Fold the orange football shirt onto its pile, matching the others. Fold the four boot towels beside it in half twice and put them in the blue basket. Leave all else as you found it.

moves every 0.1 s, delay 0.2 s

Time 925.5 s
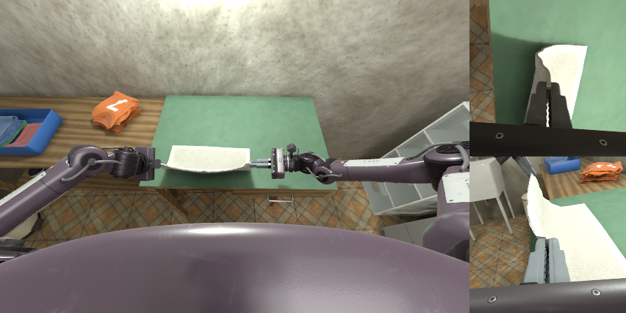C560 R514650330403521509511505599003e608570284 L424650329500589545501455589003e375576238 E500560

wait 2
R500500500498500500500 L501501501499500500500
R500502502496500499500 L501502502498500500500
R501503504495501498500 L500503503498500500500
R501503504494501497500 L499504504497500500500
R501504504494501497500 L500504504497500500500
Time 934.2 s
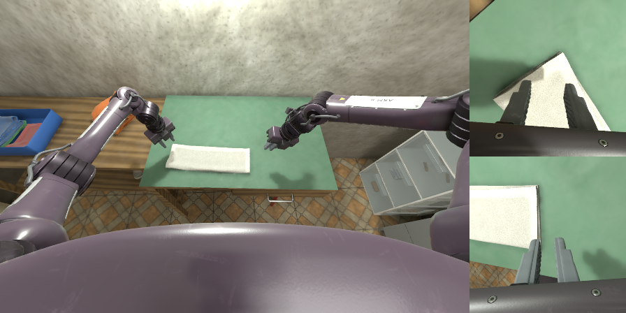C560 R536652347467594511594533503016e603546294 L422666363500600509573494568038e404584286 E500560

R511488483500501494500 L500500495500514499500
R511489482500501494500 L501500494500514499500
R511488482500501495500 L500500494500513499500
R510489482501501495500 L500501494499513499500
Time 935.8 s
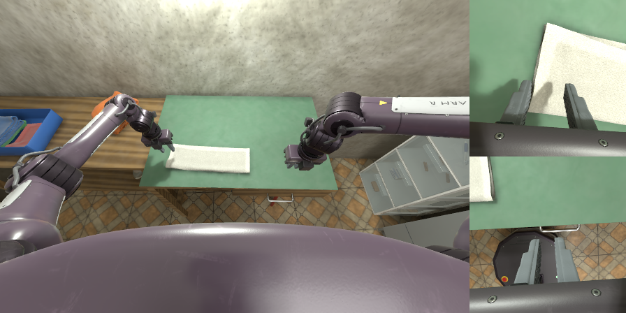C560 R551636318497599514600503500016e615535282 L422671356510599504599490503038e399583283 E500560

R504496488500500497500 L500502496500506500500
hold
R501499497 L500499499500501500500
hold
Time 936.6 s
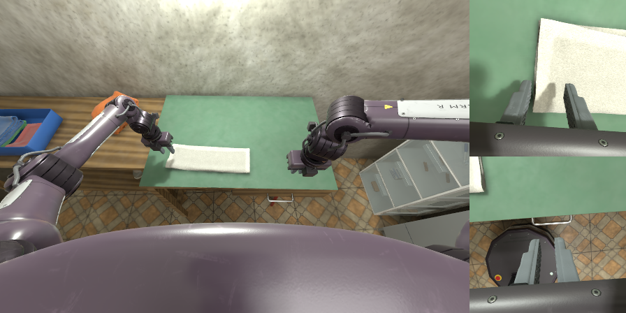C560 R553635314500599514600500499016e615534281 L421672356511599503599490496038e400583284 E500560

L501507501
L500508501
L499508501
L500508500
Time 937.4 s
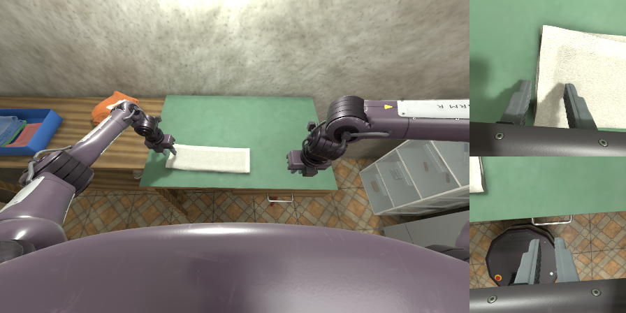C560 R553635314500599514600500500016e615534281 L421680357511599503599489496038e405584286 E500560

L500505499
hold
hold
L500499498
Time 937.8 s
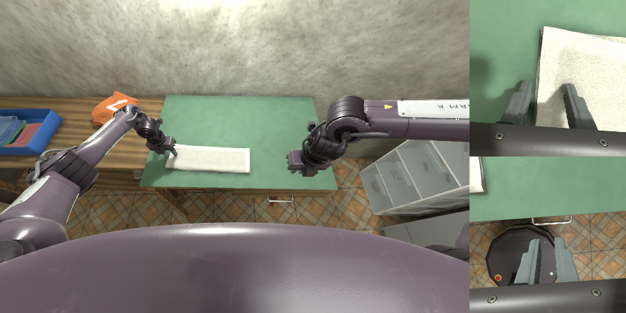C560 R553635314500599514600500499016e615534281 L422682357511599503599490496038e406585287 E500560

L500499498
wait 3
L501500499
L501501499
L500502498
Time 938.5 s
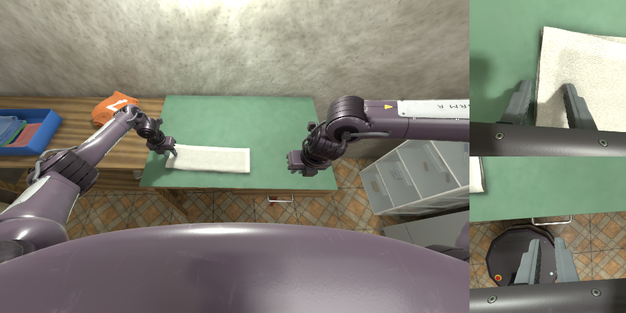C560 R553635314500599514600500499016e615534281 L422683357511599503599490496038e406585287 E500560

L500501498
hold
hold
L501500499
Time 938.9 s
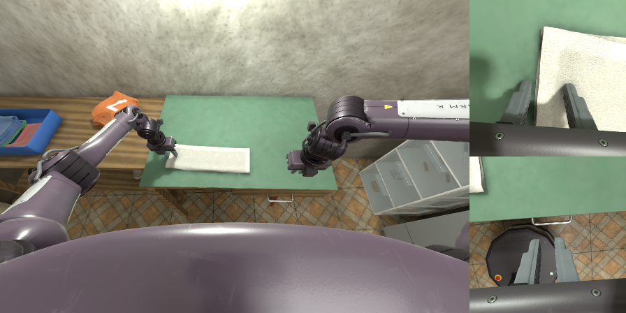C560 R553635314500599514600500499016e615534281 L422683357511599503599490496038e406585287 E500560

L501501499500500500494
L502501499
L503501499500500500488
L503500498
L503500498500500500483
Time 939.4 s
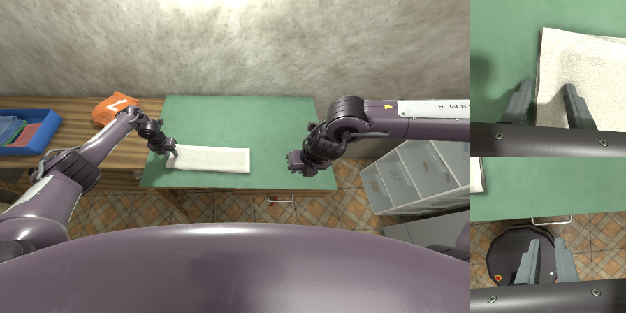C560 R553635314500599514600500499016e615534281 L422684358511599503599489496036e407585288 E500560

L502500498
L503501498500500500490
L503501498
L502501498500500500496
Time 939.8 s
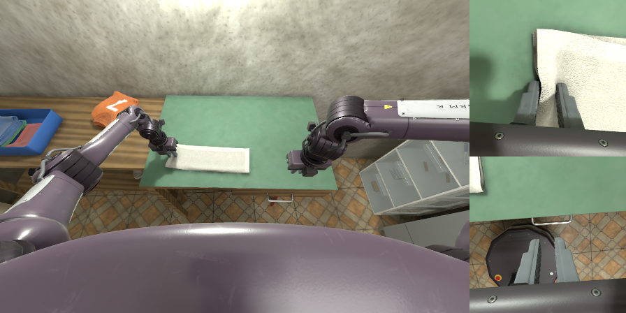C560 R553635314500599514600500499016e615534281 L424684358511599503599489496013e408586288 E500560

L504501498
L504501498500500500495
L505501498500500500495
L504501498500500500495
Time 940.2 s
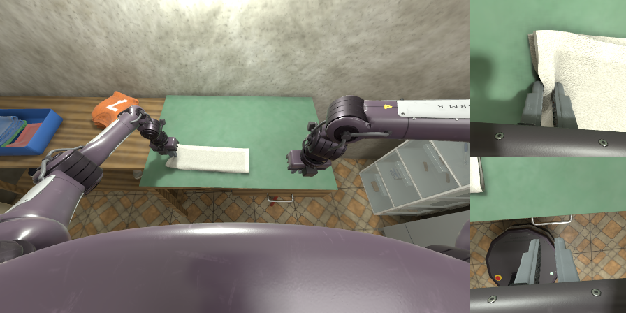C560 R553635315500599514600500499016e615534281 L424684358511599503599489496009e408586288 E500560

L504502498
hold
hold
hold
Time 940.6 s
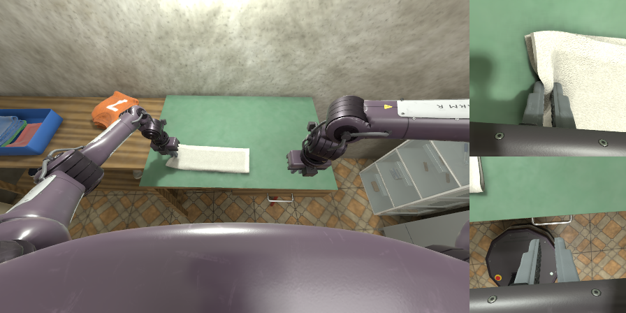C560 R553635315500599514600500499016e615534281 L425684358511599503599489496008e408586288 E500560

hold
L502496498
L504492498501500500500
L504489498
L503486498501500501500
L504485498501501501500
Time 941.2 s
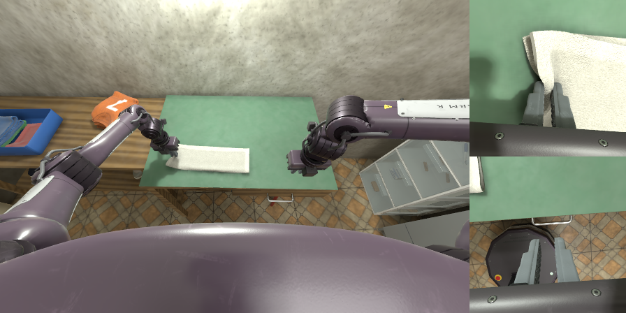C560 R553635314500599514600500500016e615534281 L426682357511599503599490496008e406586286 E500560

L505486499
L505485499501500500500
L506485499
L507485498501500500500
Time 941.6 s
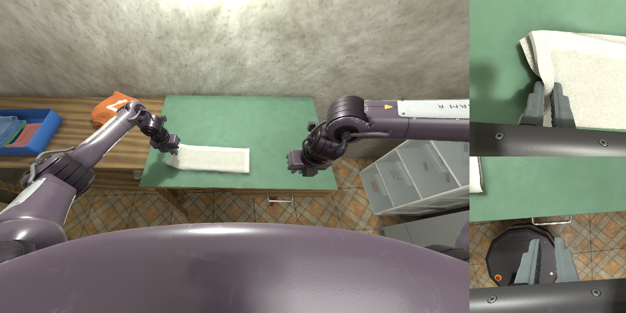C560 R553635314500599514600500499016e615534281 L428675357510599505599490495008e403585285 E500560

L508484498502500501500
L508484498
L509485498501500500500
L512484498
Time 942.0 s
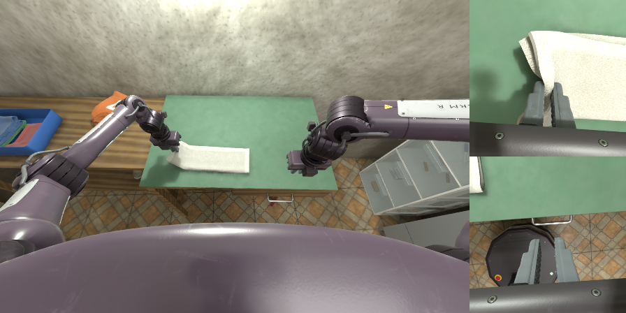C560 R553635314500599514600500499016e615534281 L432669357509599507600491495008e401584284 E500560

L512485498501500500500
L508490499
hold
hold
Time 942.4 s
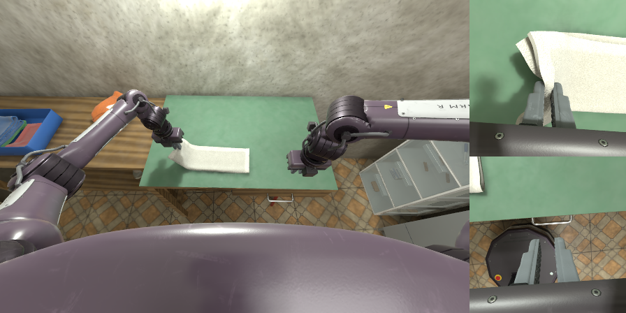C560 R553635314500599514600500499016e615534281 L436663357509599508600491495008e400583284 E500560

hold
hold
L506491498501500500500
L512484498
L516483498501500500500e501492507
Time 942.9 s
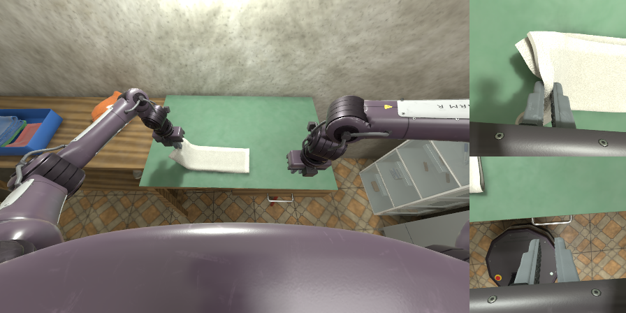C560 R553635314500599514600500499016e615534281 L438661357509599509599491495008e400583284 E500560

L518486498501500500500e501489509
L518488498501500500500e502489509
L519490497501501500500e503491509
L520491497e505491510
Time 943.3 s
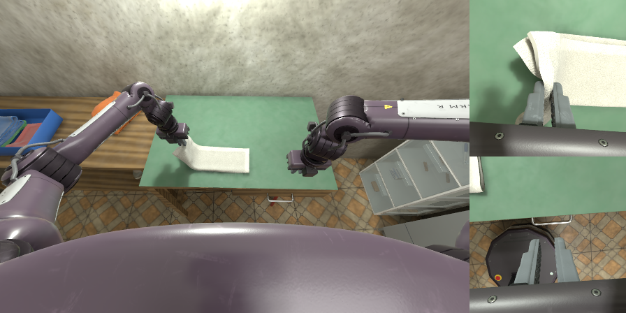C560 R553635314500599514600500499016e615534281 L444656356509599510599491495008e400579287 E500560

L521492498501500500500e506491510
L523492498e508491511
L523493497501500500500e509492511
L523494497e510491512
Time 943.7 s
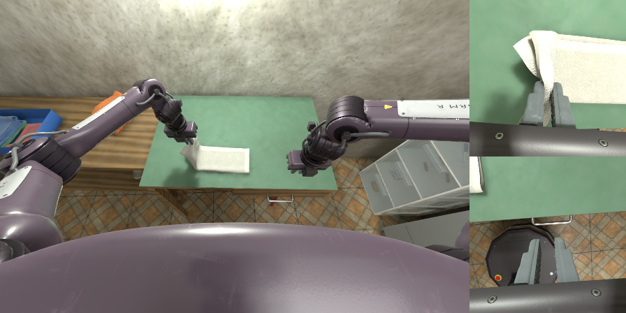C560 R553635314500599514600500499016e615534281 L454652356509599512599491495008e402575290 E500560

L524495497501500500500e511491512
L523496497e512492512
L522497498501500500500e513496510
L522499498
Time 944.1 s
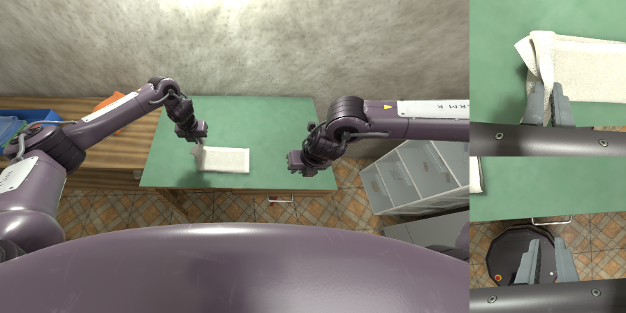C560 R553635314500599514600500499016e615534281 L464651355509599513599491494008e405571295 E500560

L522501498
L522504497500500499500
L522505497
L521507497
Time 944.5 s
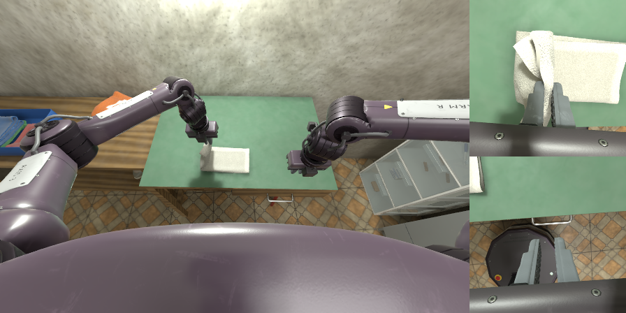C560 R553635314500599514600500499016e615534281 L474651354510599513599491494008e411572298 E500560

L521508497
L520510498
L520510498
L519510497501500499500
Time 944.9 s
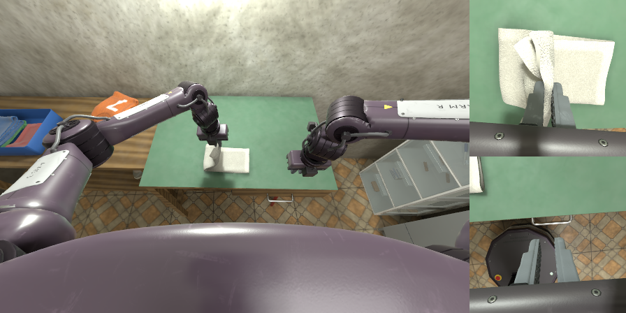C560 R553635314500599514600500499016e615534281 L484655354510599513599491494008e419575300 E500560

L517510497
L516510498
L514510498
L514510498
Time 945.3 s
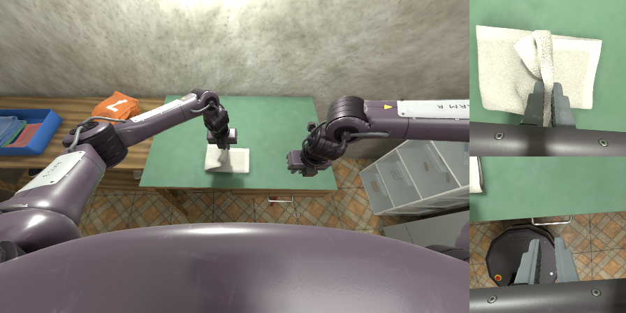C560 R553635314500599514600500499016e615534281 L492660353511598514599490494008e425577301 E500560

L513510498
L511511498
L511511498
L510511498
